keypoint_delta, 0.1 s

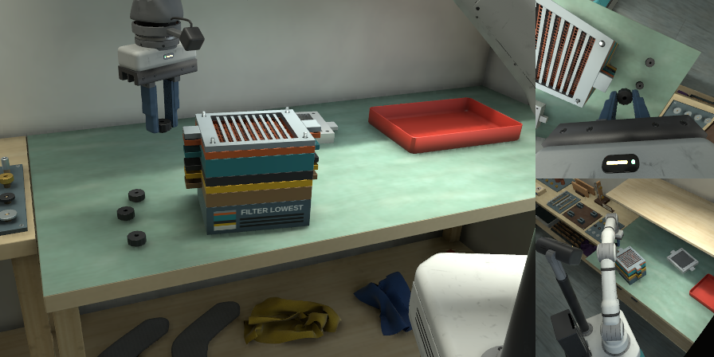R -154 329 849, 0 100 0, -67 0 -74, 26. Camera 1302, 1 45 90, 100 -3 0

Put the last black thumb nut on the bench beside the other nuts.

R470543481498500488504500510
